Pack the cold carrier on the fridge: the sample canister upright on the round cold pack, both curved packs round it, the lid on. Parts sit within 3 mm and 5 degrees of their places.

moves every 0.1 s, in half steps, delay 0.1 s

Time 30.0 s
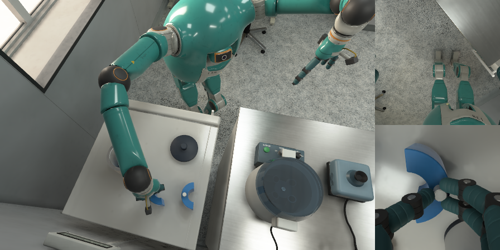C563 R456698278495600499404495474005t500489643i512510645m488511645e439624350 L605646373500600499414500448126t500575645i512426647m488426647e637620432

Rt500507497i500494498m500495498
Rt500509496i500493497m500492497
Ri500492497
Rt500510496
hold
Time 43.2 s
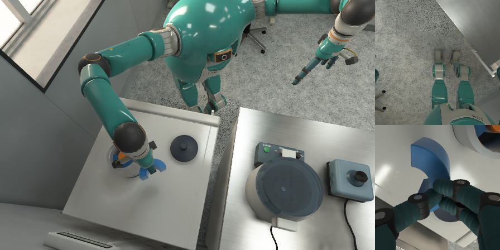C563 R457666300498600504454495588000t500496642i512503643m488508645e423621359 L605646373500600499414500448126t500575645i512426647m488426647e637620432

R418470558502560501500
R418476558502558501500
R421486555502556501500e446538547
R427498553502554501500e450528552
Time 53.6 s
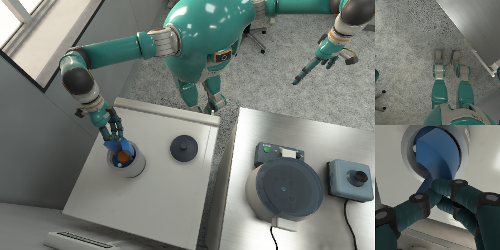C563 R430663321513596474505525597000t500496643i512502644m488506646e391644393 L605646373500600499414500448126t500575645i512426647m488426647e637621432

R502508501497502501500
R502510501
R502510501498500499500
R500510500
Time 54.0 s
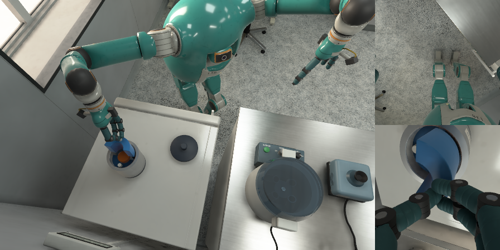C563 R431665321513595473506526596000t500496643i512502644m488506646e390645393 L605646373500600499414500448126t500575645i512426647m488426647e637621432

R500510500
R499508502
R501508503
R501508503
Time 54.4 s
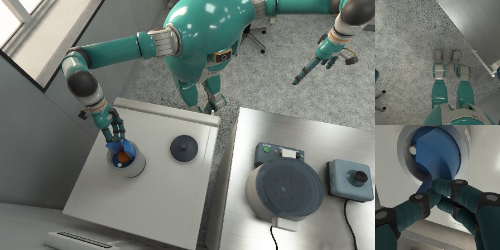C563 R431667321513595473506527596000t500496643i512502644m488506646e390646394 L605646373500600499414500448126t500575645i512426647m488426647e637621432

R499510502
R499510502
R500508500
R500508500
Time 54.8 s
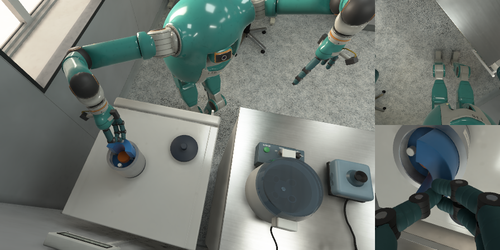C563 R431669322513595473506527596000t500496643i512502644m488506646e390647395 L605646373500600499414500448126t500575645i512426647m488426647e637621432

R500510500
R500510500
R500508500
R500508500
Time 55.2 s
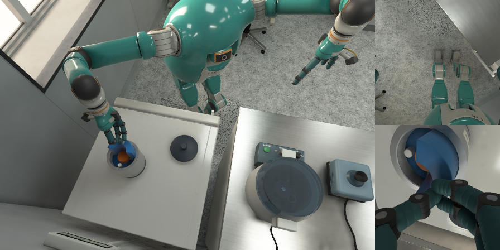C563 R431671322513595473506527596000t500496643i512502644m488506646e389647396 L605646373500600499414500448126t500575645i512426647m488426647e637621432

R500510500
R500510500
R500508500
hold
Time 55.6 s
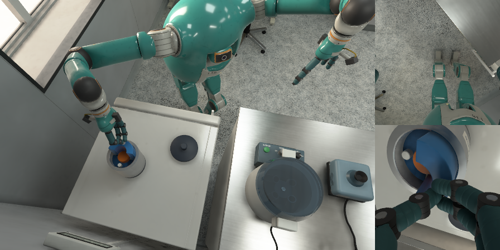C563 R431674321513595473506527596000t500496643i512502644m488506646e389648397 L605646373500600499414500448126t500575645i512426647m488426647e637621432

hold
R500500500
R500512500
R500524500
R500528500
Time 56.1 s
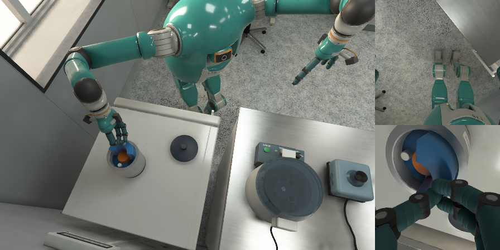C563 R431675321513595473506527596000t500496643i512502644m488506646e389648397 L605646373500600499414500448126t500575645i512426647m488426647e637621432

R500530500
R500530500500498500500
R500528500e496502511
R500522500
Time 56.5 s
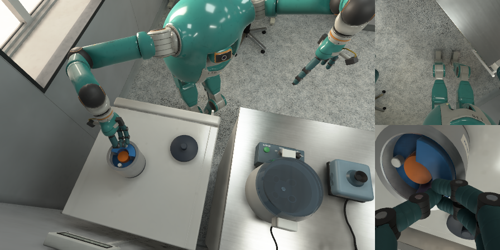C563 R431681321513595473506527596000t500496643i512502644m488506646e388650399 L605646373500600499414500448126t500575645i512426647m488426647e637621432

R500514500
hold
hold
hold
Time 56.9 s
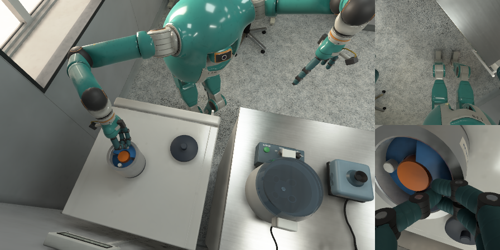C563 R431685321513595473505526596000t500496643i512502644m488506646e388650400 L605646373500600499414500448126t500575645i512426647m488426647e637620432

Rt500490501i500499500m500501500
Rt500491500i500499500m500501500
Rt500491500i500501500m500501500
Rt500488502m500499500
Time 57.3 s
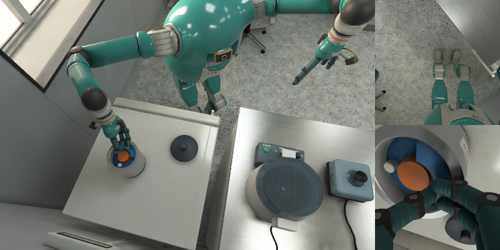C563 R431685321513595473505527596000t500489643i512502644m488506646e388650400 L605646373500600499414500448126t500575645i512426647m488426647e637620432

Ri500499500
Rt500494502
hold
hold
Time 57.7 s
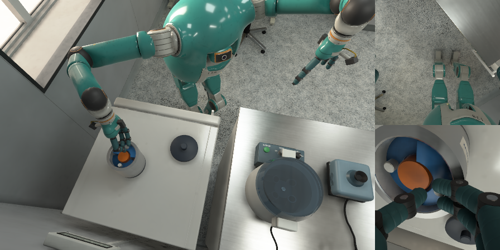C563 R431685321513595473505527596007t500480645i512502644m488506646e388650400 L605646373500600499414500448126t500575645i512426647m488426647e637620432

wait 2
R499500502500496500500
R497500501500492500500
R497500501500492500500
R497498501500492500500
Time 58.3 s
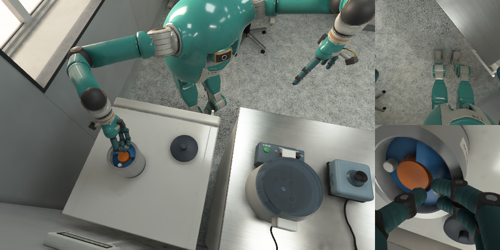C563 R431685322514595473502527596007t500480646i512502644m488506646e388651400 L605646373500600499414500448126t500575645i512426647m488426647e637620432

R497498501500492500500
R498498499500494500500
hold
hold
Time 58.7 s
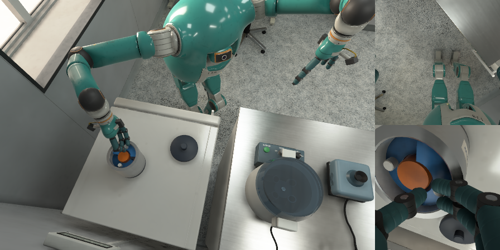C563 R430685322516595474498527596007t500480646i512502644m488506646e388651400 L605646373500600499414500448126t500575645i512426647m488426647e637620432

hold
R500498500500498500500
R500498500500494500500
R497500501500494500500
R497500501500494500500
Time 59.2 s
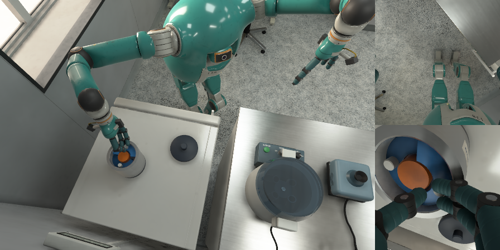C563 R430685322516595474496526596007t500480646i512502644m488506646e388651400 L605646373500600499414500448126t500575645i512426647m488426647e637620432

R497498501500494500500
R498498499499492502500
R498498499
R498500499500498500500
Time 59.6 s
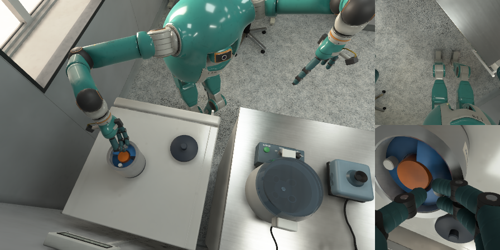C563 R430685322517595475491527596007t500480646i512502644m488506646e388652400 L605646373500600499414500448126t500575645i512426647m488426647e637620432

hold
hold
hold
R502498501500502500500
R502498501500506500500
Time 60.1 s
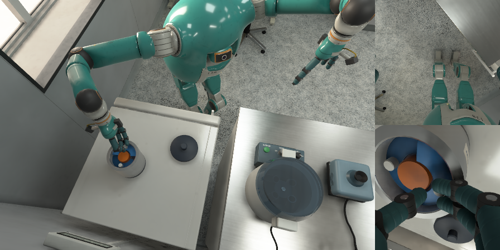C563 R429685322518595475490527596007t500480646i512502644m488506646e388652400 L605646373500600499414500448126t500575645i512426647m488426647e637620432

R504496499500510500500
R504496499500512500500
R504496499500512500500
R506498500500512500500
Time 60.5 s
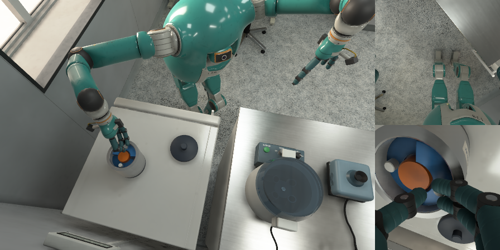C563 R430685322516595474496526596007t500480646i512502644m488507646e388651400 L605646373500600499414500448126t500575645i512426647m488426647e637620432

R506498500500512500500
R506496500500512500500
R504496499500510500500
hold
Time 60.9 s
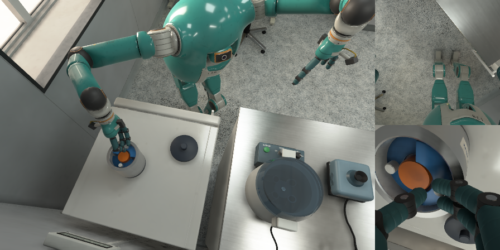C563 R431685321513595473505527596007t500480646i512502644m488506646e388651400 L605646373500600499414500448126t500575645i512426647m488426647e637620432

hold
hold
Ri500512504m500506499
Ri500513505
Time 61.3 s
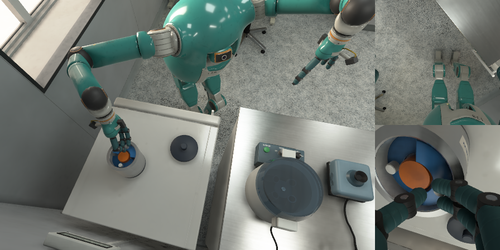C563 R431684321513595473507527596007t500480646i512502644m488506646e388650399 L605646373500600499414500448126t500575645i512426647m488426647e637620432

Ri500513505m500506499
Ri500513505m500506499
Ri500514504m500506499
Rm500507499
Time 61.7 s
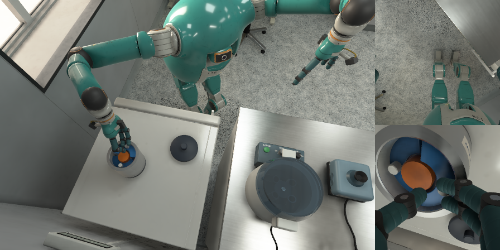C563 R431684321513595472507527596012t500480646i512507645m488511646e388650399 L605646372500600499414500448126t500575645i512426647m488426647e637620432

Ri500498499m500500501
R499504502i500495498
Ri500492498
Rm500498501
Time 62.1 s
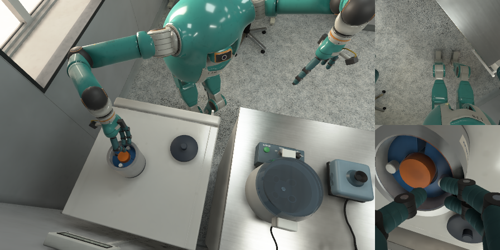C563 R431684321513595473507527596015t500480646i512510646m488514646e388650399 L605646373500600499414500448126t500575645i512426647m488426647e637620432

Ri500499500m500499501
Ri500503501
R500500500i500513501m500507500
R502494501504500501500t500495500i500518501m500515500
R508490503509500505500m500517499
